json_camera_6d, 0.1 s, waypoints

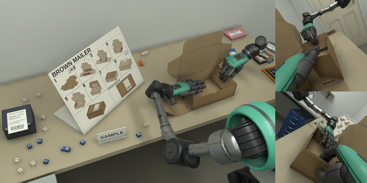R 426 -59 1532, -28 77 58, -87 5 -49, 13, tips 15 41 123, 24 69 125, 6 69 125, -10 40 64, -21 39 57. L 240 45 1493, 44 59 67, -75 66 -8, 26, tips 50 -106 74, 27 -141 101, 5 -153 102, -18 -145 98, -40 -123 84. Base. Camera 1089, 0 -71 -70
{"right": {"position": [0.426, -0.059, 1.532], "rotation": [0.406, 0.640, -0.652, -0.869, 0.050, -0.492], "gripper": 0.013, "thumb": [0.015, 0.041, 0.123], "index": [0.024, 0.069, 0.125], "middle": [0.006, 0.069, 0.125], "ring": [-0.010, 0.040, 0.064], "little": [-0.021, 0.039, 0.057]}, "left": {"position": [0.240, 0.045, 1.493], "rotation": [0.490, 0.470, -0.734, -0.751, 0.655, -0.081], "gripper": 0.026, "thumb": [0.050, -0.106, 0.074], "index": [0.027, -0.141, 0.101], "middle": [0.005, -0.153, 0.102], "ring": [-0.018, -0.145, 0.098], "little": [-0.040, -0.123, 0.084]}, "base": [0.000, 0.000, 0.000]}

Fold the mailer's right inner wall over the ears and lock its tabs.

{"right": {"position": [0.425, -0.059, 1.533], "rotation": [0.406, 0.639, -0.653, -0.869, 0.047, -0.493], "gripper": 0.000, "thumb": [0.019, 0.065, 0.111], "index": [0.022, 0.055, 0.121], "middle": [0.006, 0.055, 0.120], "ring": [-0.010, 0.040, 0.063], "little": [-0.021, 0.040, 0.057]}, "left": {"position": [0.241, 0.050, 1.497], "rotation": [0.489, 0.463, -0.739, -0.750, 0.656, -0.086], "gripper": 0.026, "thumb": [0.050, -0.105, 0.075], "index": [0.026, -0.140, 0.100], "middle": [0.004, -0.153, 0.103], "ring": [-0.018, -0.145, 0.098], "little": [-0.040, -0.124, 0.083]}, "base": [0.000, 0.000, 0.000]}
